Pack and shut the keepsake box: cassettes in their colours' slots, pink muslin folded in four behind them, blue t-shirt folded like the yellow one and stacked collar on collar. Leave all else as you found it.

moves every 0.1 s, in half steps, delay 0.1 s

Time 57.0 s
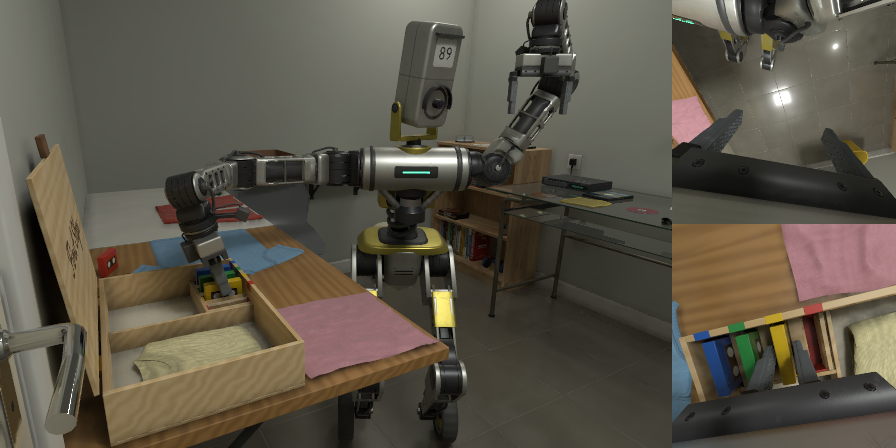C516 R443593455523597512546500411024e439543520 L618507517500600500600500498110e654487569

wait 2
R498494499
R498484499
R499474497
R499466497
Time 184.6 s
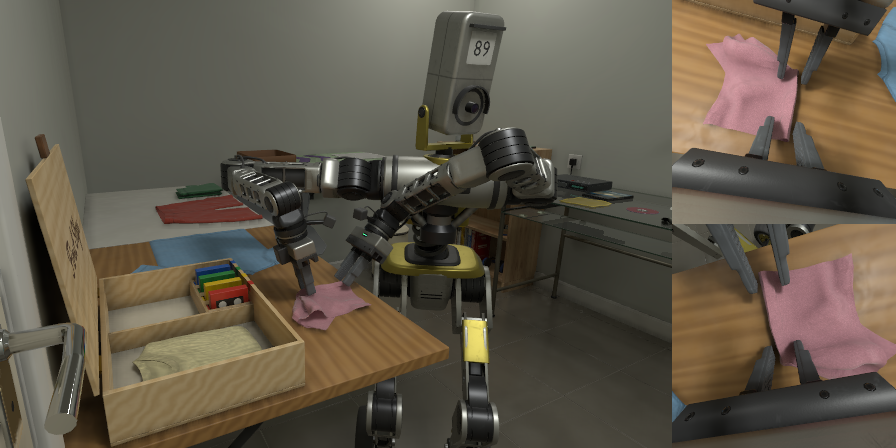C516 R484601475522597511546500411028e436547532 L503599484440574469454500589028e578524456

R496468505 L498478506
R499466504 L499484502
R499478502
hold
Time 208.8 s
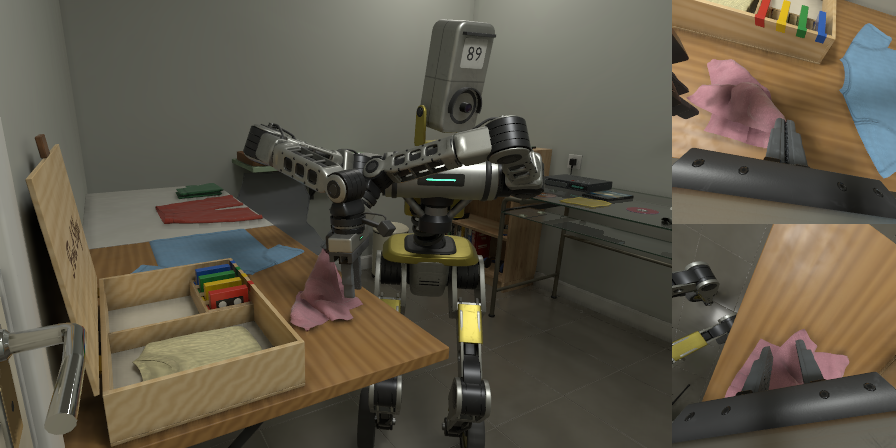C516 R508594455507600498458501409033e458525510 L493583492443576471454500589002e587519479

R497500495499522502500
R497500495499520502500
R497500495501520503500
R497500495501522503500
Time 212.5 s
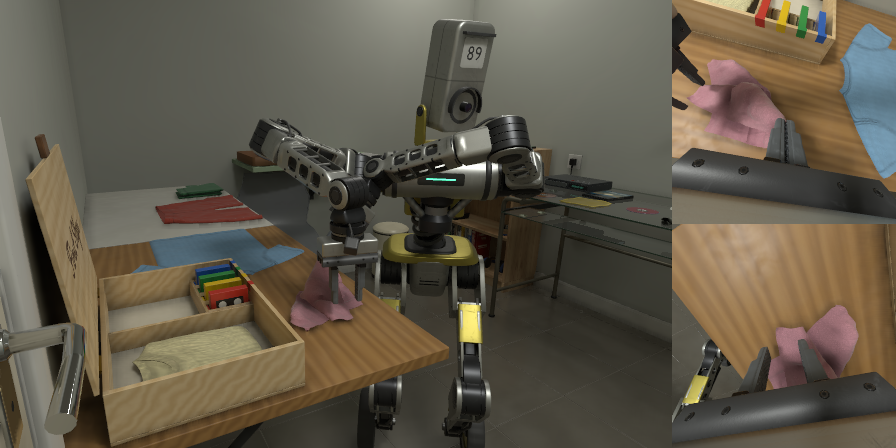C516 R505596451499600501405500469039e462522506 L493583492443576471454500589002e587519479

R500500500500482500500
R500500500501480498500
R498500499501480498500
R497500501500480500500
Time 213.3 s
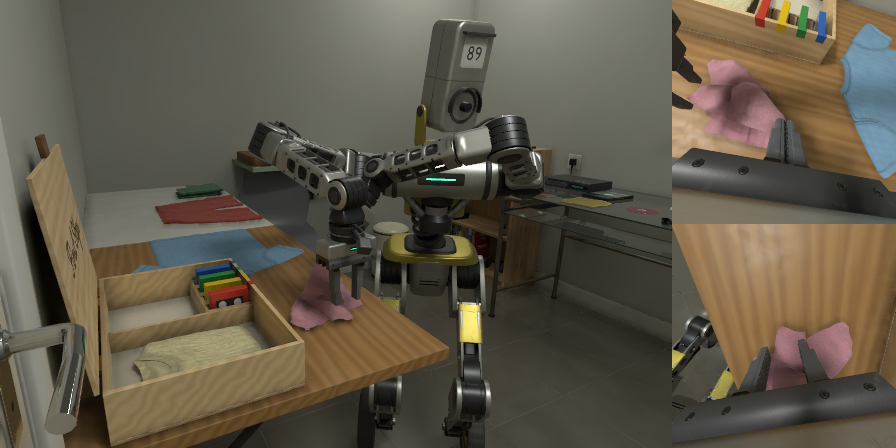C516 R504596451500600501419500442039e462523506 L493584492443576471454500589002e587519479

R499500502500480500500
R500502500500482500500
R500502500500482500500
R499500502500480500500
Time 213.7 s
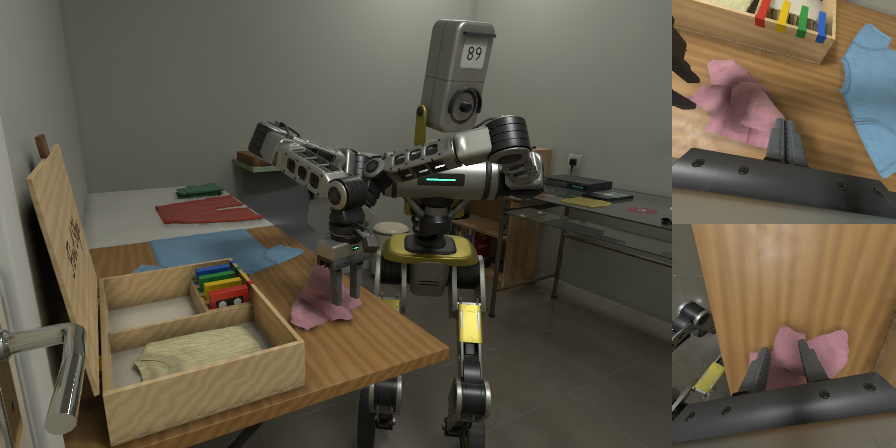C516 R504597452500600501428500431039e461524506 L493583492442576471454500589002e587519479

R499500502500480500500
R500500500500480500500
R500500500503480499500
R499502502503480499500
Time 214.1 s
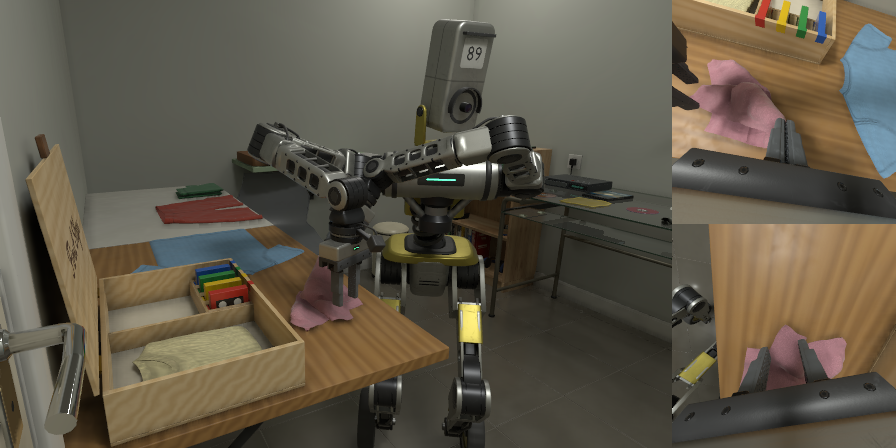C516 R504597452500600501440501420039e461525506 L493583492443576471454500589002e587519479

R499502502500480500500
R499500502500480500500
R500500500500482500500
R500502500500482500500
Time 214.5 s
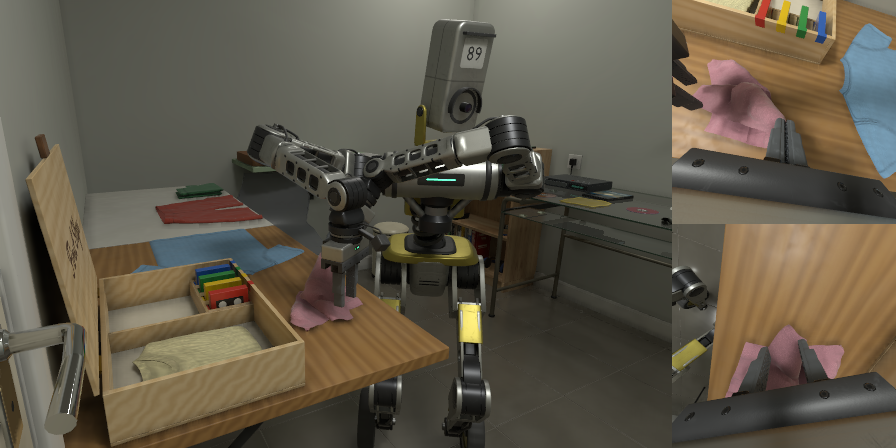C516 R504597452500600502453501412039e461525506 L493583492443576471454500589002e587519479

R499502502500480500497
R497500501500480500500
R497500501500480500500
R499502502500480500500
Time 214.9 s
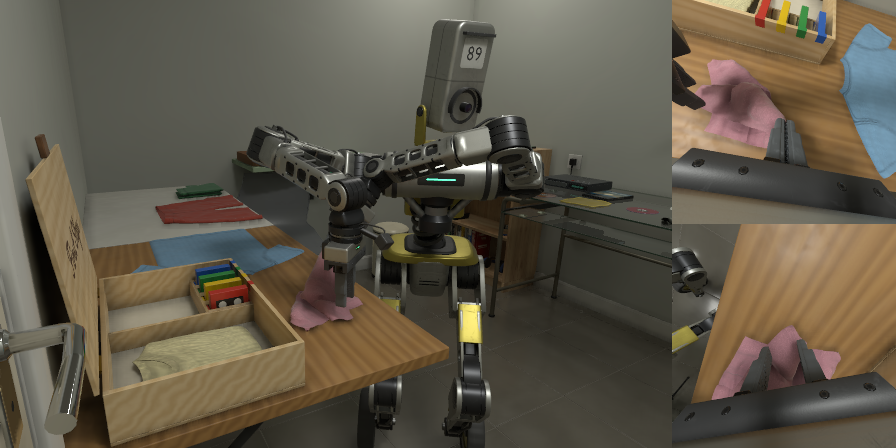C516 R504597452499600502469501405036e460526506 L493583492443576471454500589002e587519479

R499502502501480498500e502496501
R500502500503480499500
R500502500502482501500
R499504502500482500500
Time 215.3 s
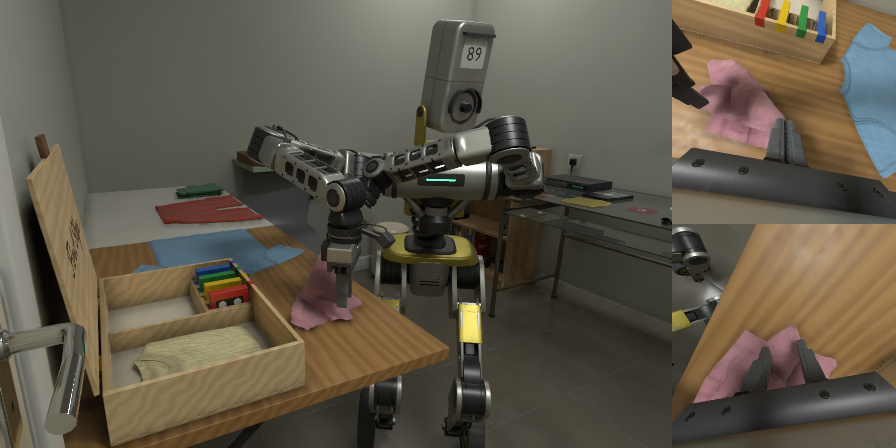C516 R504598453499600503483503401036e461526506 L493583492442576471454500589002e587519479

R499506504500480500500
R499506504500480500500
R499506502501480498500
R499508502503480499500
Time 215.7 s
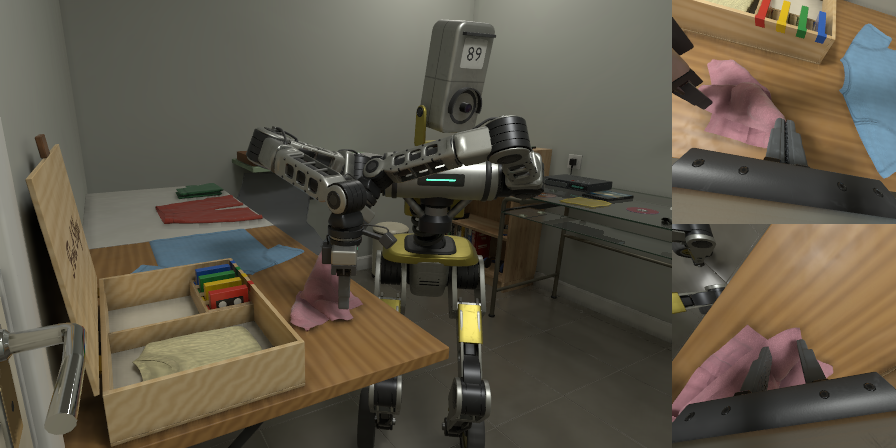C516 R504599453499600503497502400036e460527507 L493583492442576471454500589002e587519479

R499510502502480501500
R499508504500482500500
R499508504500484500500
R499506502500486500500
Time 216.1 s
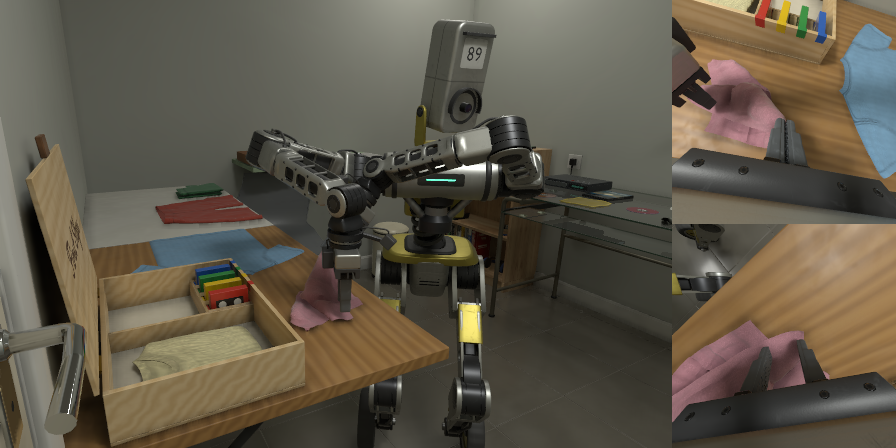C516 R503600454499600503511503401036e459529506 L493583492443576471454500589002e587519479

R502506501502488501500
R499504502502490501500
R499502502500494500500
hold
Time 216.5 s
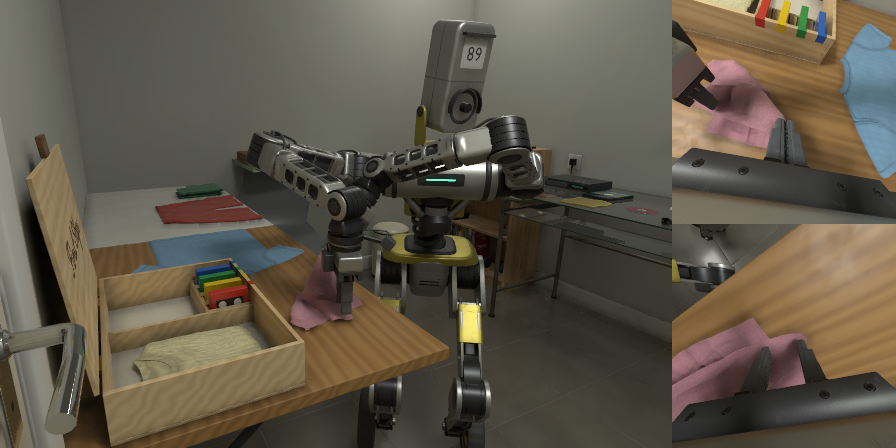C516 R503602454499600504520504402036e459529506 L493583492443576471454500589002e587519479

R500500500501498498500
hold
R500500500500500500500
hold
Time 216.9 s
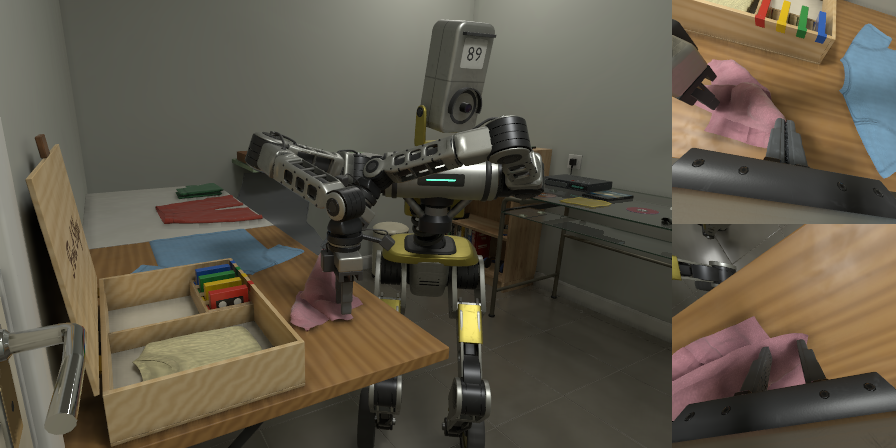C516 R503602454499600504521504402036e459529506 L493583492443576471454500589002e587519479

hold
R500502500
hold
R500504500
hold
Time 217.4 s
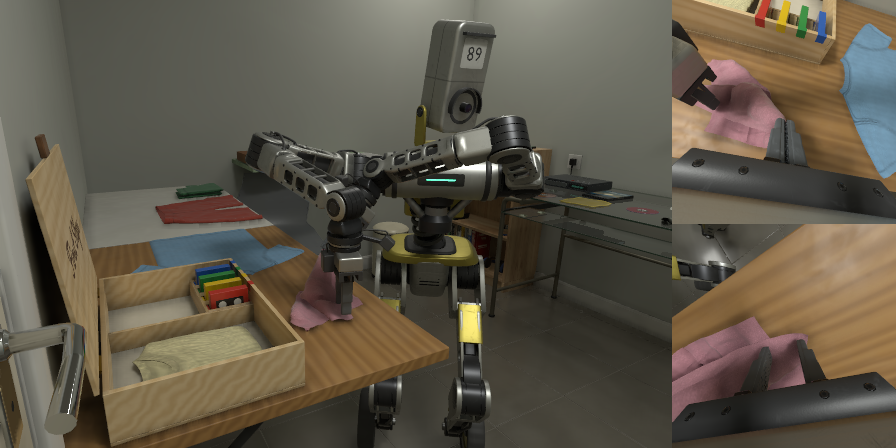C516 R503602454499600504521504402036e459529506 L493583492443576471454500589002e587519479

hold
hold
R500502500
hold
R500502500
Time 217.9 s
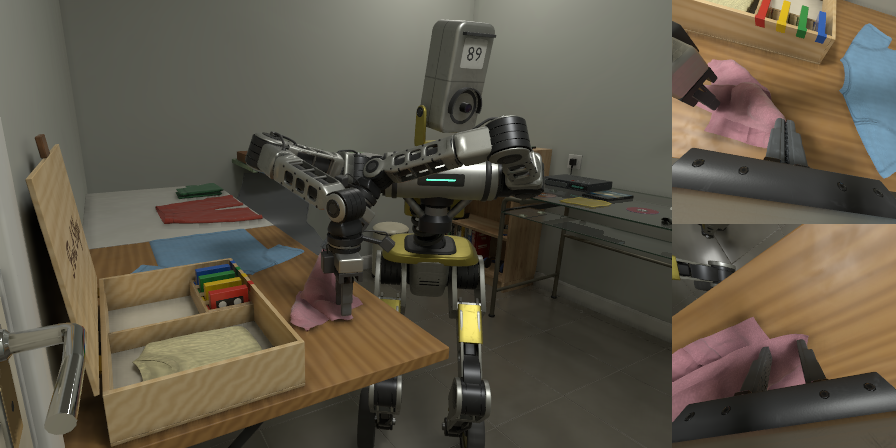C516 R503603454499600504521504402036e459530506 L493583492443576471454500589002e587519479

hold
R500502500
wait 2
R500502500
hold
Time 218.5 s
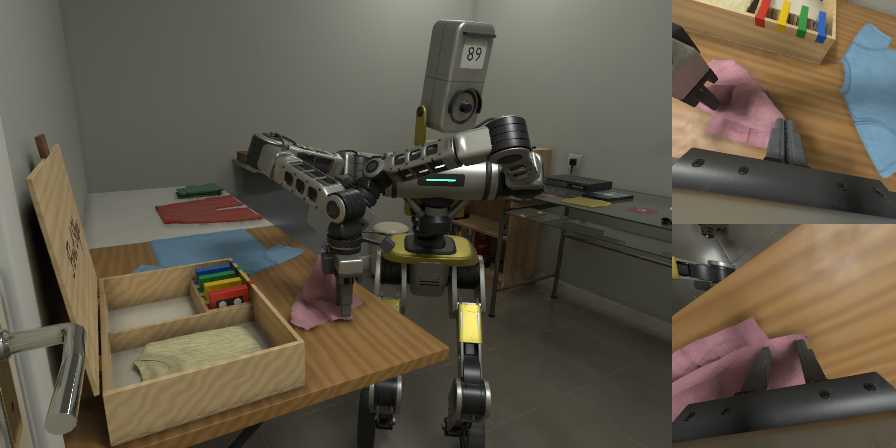C516 R503603454499600504521504402036e459530506 L493583492443576471454500589002e587519479

R500502500
hold
R500502500500500500495
hold
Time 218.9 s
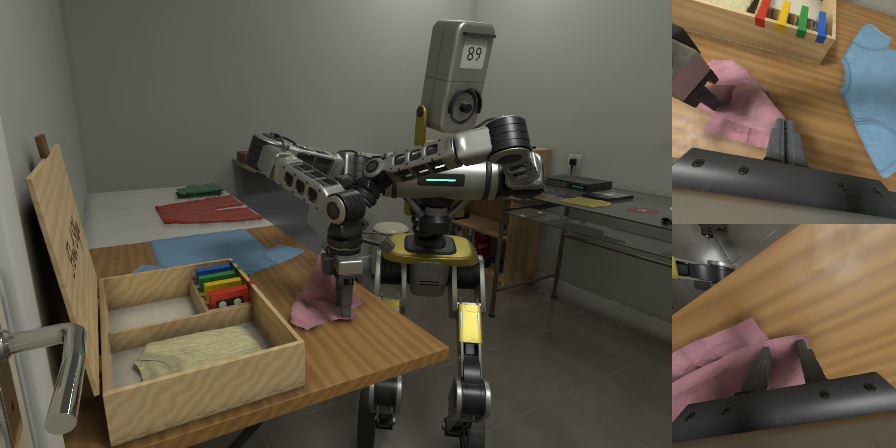C516 R503603454499600504521504402035e459530506 L493583492443576471454500589002e587519479

hold
R500502500
R500502500500500500495
hold
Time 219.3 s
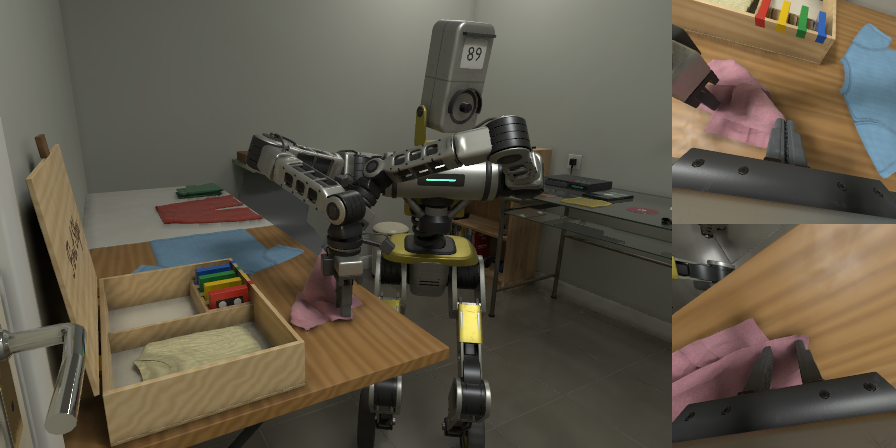C516 R503604454499600504521504402026e459530506 L493583492443576471454500589002e587519479

R500502500500500500496
hold
R500502500500500500496
hold
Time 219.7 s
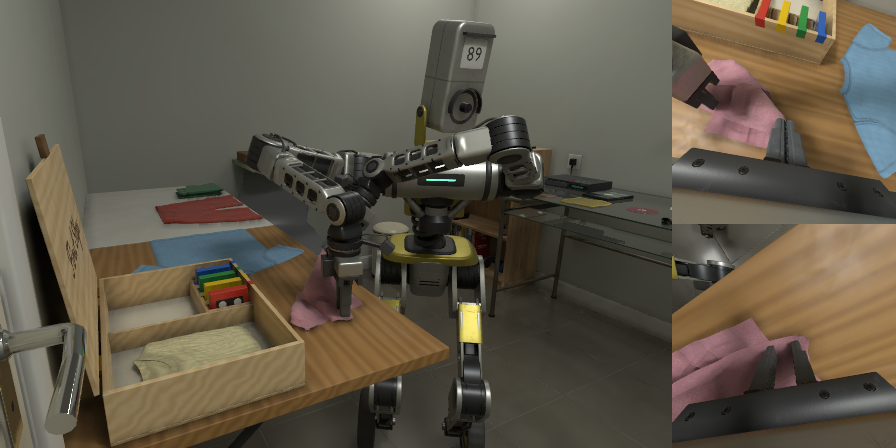C516 R503604454499600504521504402018e459530506 L493583492443576471454500589002e587519479

R500502500500500500495
hold
R500502500500500500496
hold
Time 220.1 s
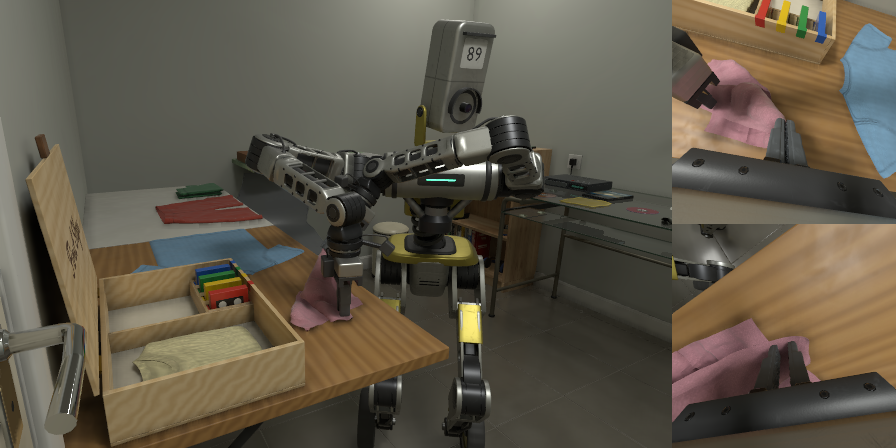C516 R503605454499600504521504402008e459530506 L493583492443576471454500589002e587519479

R499502502500500500495
R499502502
R500502500
R500502500
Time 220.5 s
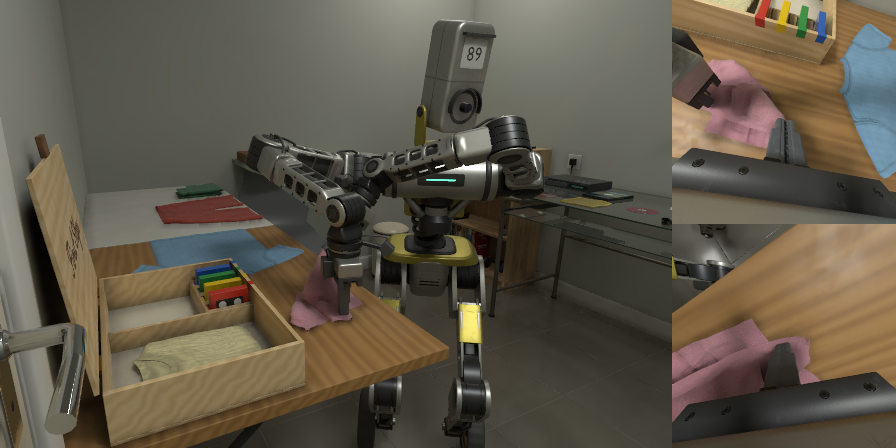C516 R503605454499600504521504402000e459531506 L493583492443576471454500589002e587519479

R500504500
hold
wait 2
R500498500500500500511
R500496500500500500524
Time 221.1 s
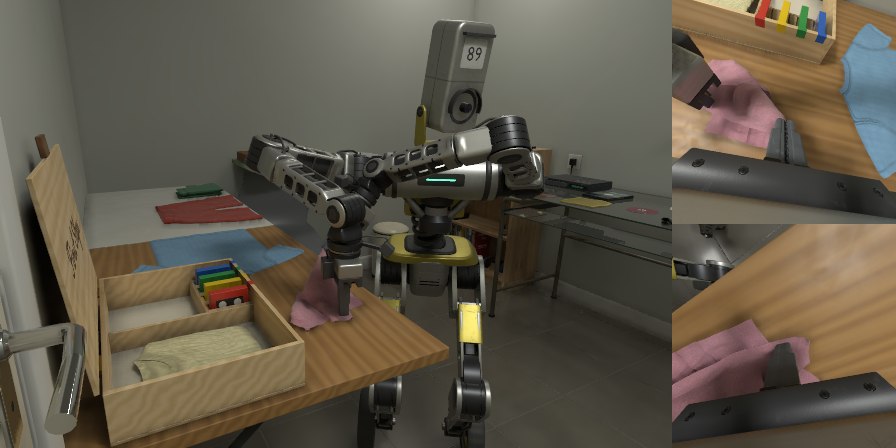C516 R503605454499600504521504402000e459531506 L493583492442576471454500589002e587519479

R500494500
R500492500500500500511
R500490500
R500492500
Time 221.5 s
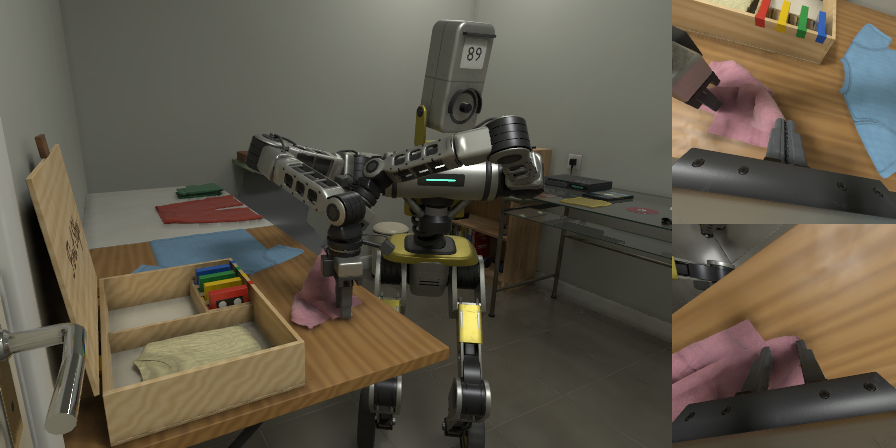C516 R503604455499600504521504402035e459530506 L493583492443576471454500589002e587519479

hold
hold
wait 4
R499504502
R499506502
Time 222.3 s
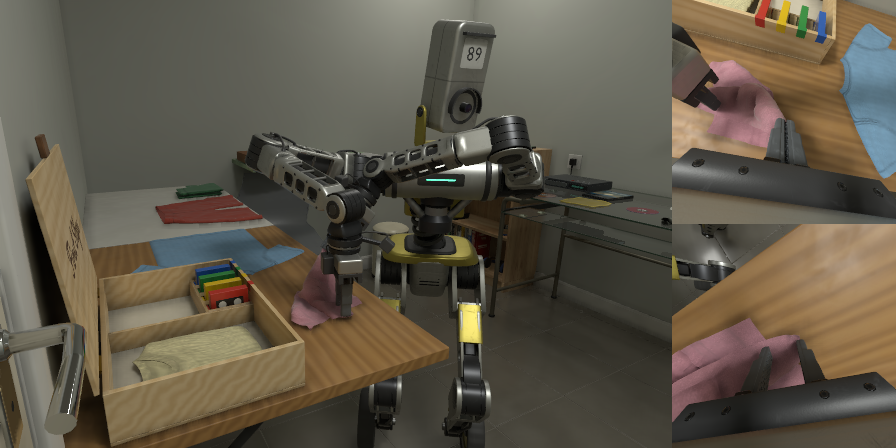C516 R503603455499600504521504402035e459530506 L493583492443576471454500589002e587519479

R500506500
R500504500
R500504500
R500506500
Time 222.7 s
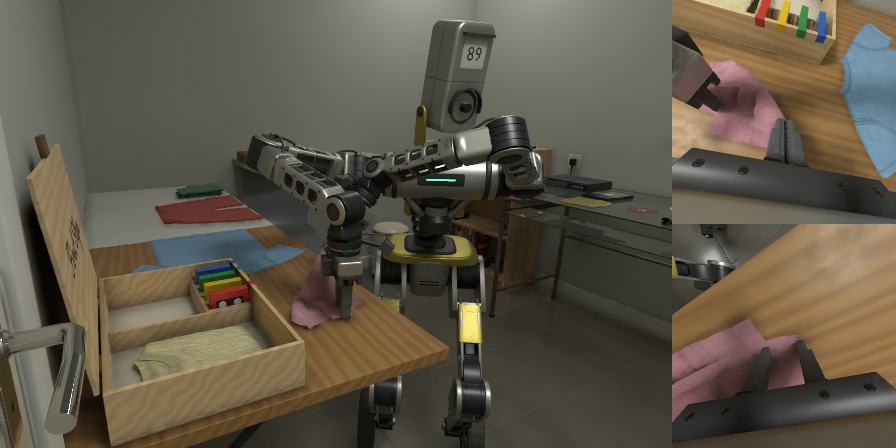C516 R503604455499600504521504402035e459531506 L493583492443576471454500589002e587519479

R500506500
R500506500
R500506500
R500508500
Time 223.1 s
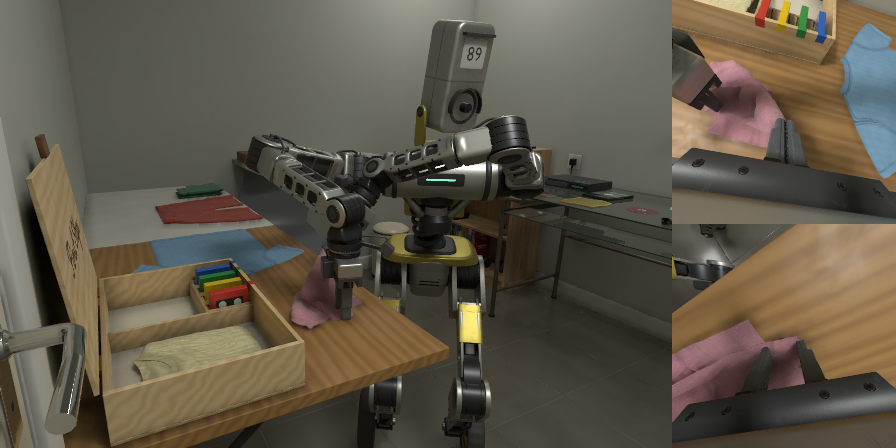C516 R503605455499600504521504402035e459531506 L493583492442576471454500589002e587519479

R500510500 L498500499
hold
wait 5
R499504502 L501502496
R499500502 L502502492
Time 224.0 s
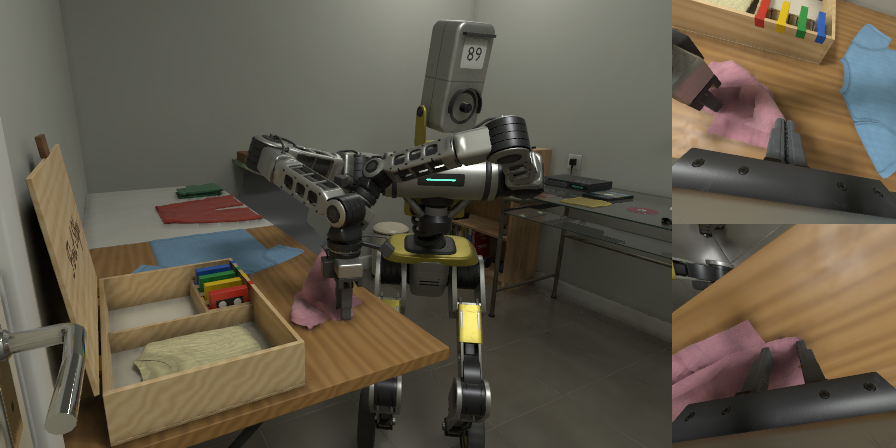C516 R503605455499600504521504402035e459531506 L493584492443576471454500589002e587519479

R500496500 L505504491
R500492500 L505504491
R499494504 L505506491
R499498508502500501500 L505506491
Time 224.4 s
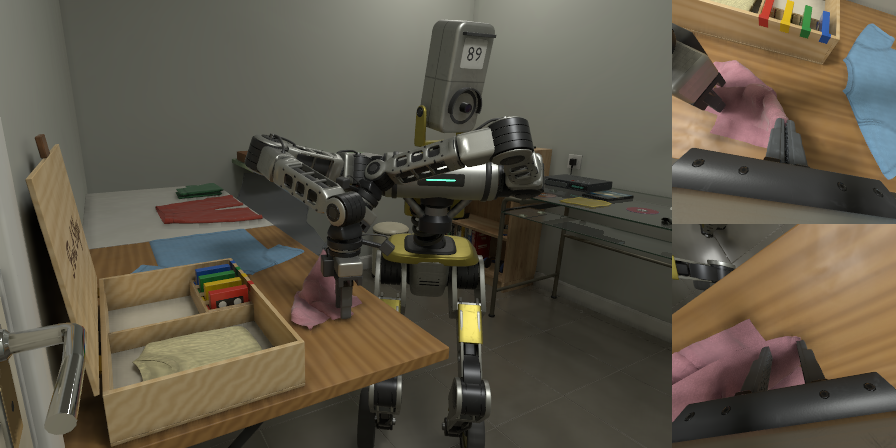C516 R503604455499600504521504402035e459531506 L494584490442576471454500589002e588520478

R499502510504502501500 L503504490
R499502508 L502504492
R500502506
hold
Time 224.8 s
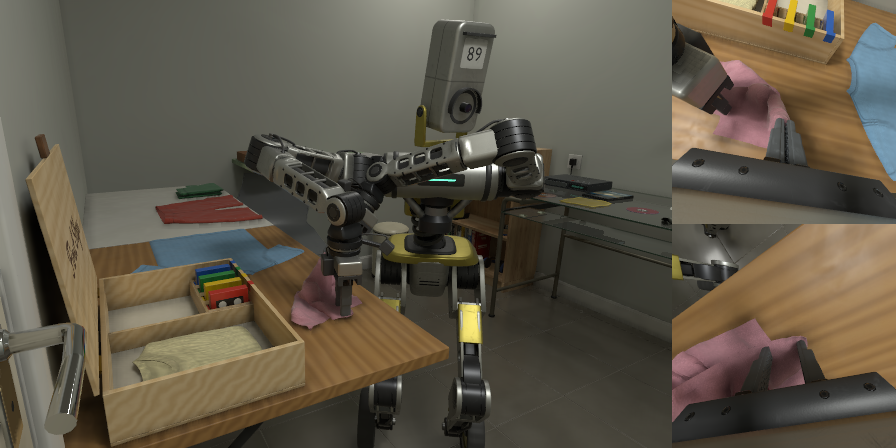C516 R503605457499600506520506402035e458531507 L495585488442576471454500589002e589520477

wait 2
R500502500
R500506500
R500510500
R499510502
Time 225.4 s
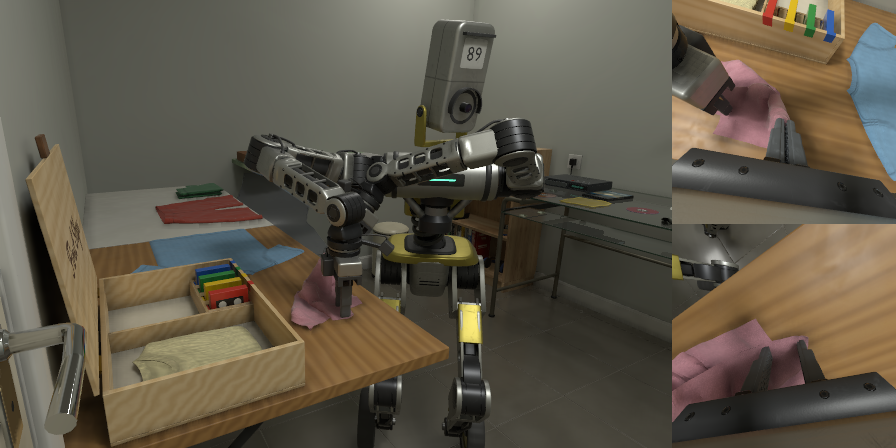C516 R503605457499600506520506402035e458531507 L495585488442576471454500589002e589520477

R499512502
hold
R499514502
hold
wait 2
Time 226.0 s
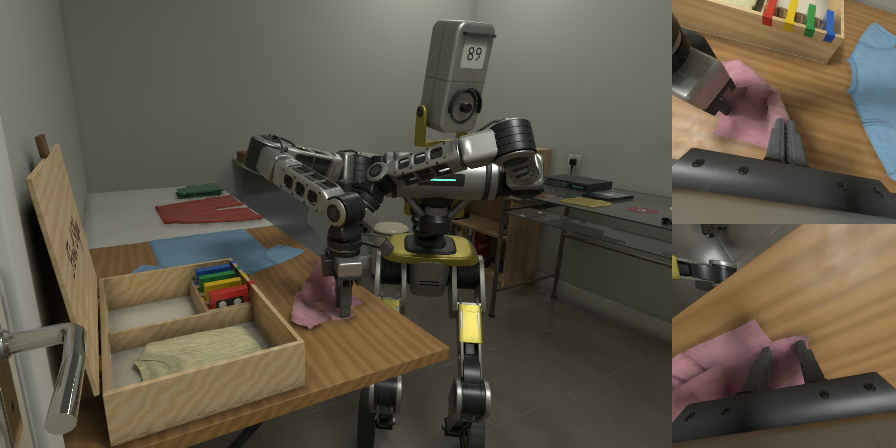C516 R503605457499600504520505402035e458531507 L495585489442576471454500589002e589520477

hold
R499512502
hold
hold
R499514502504500499496
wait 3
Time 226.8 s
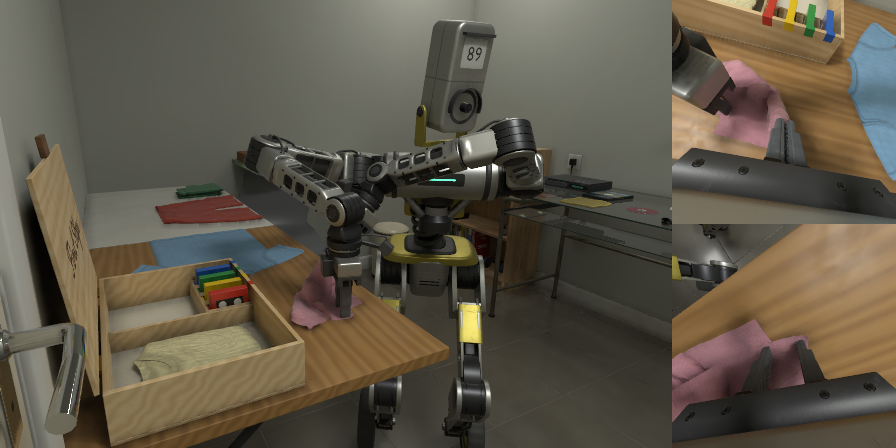C516 R503605457499600505520505402031e458531507 L495585489442576471454500589002e589520477

hold
hold
R499514504504498501496
hold
hold
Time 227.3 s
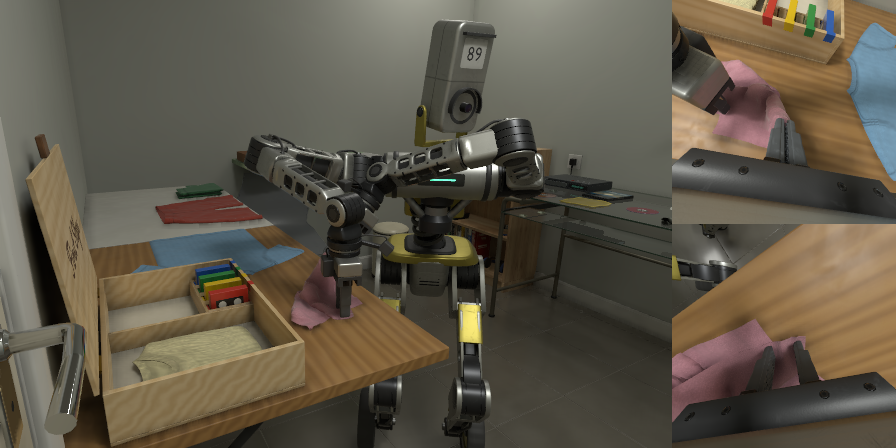C516 R503605457499600505521505402027e458531507 L495585489442576471454500589002e589520477

hold
hold
hold
R499516504
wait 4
R498514506504500499495
hold
R499516504
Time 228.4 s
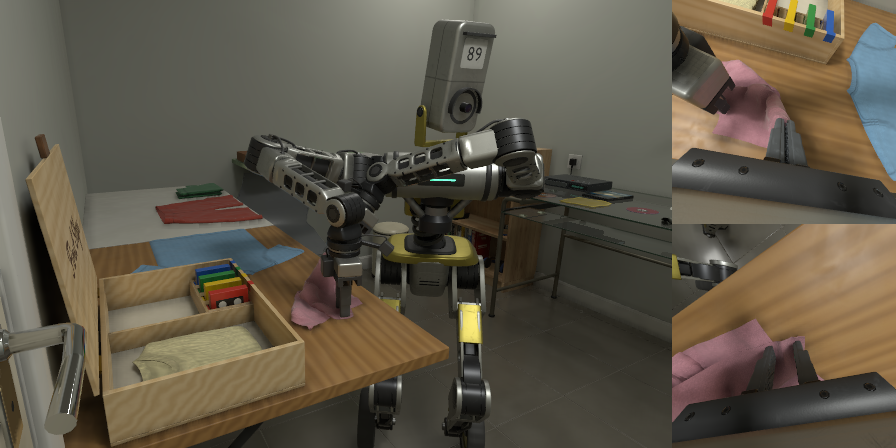C516 R503605457499600505521505402022e458531507 L495585489442576471454500589002e589520477

hold
R499516504502500501495
hold
R498514506
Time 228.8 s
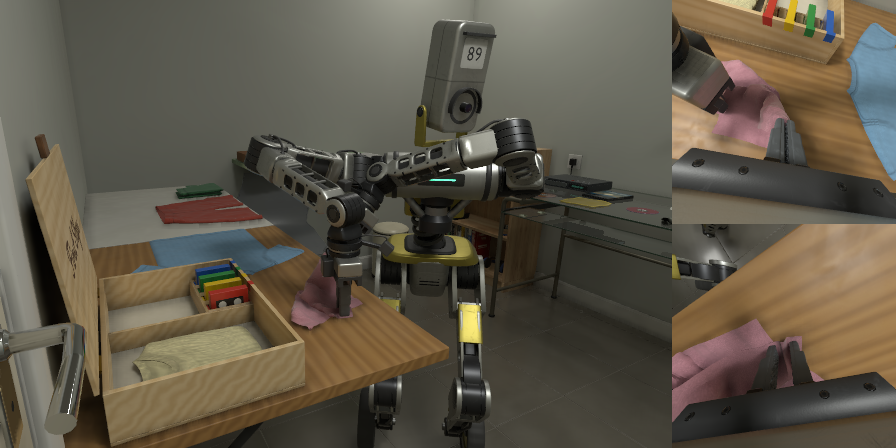C516 R503605457499600505521505402017e458531507 L495585489442576471454500589002e589520477

hold
R499514504504500499496
hold
R499514504502500501500
hold
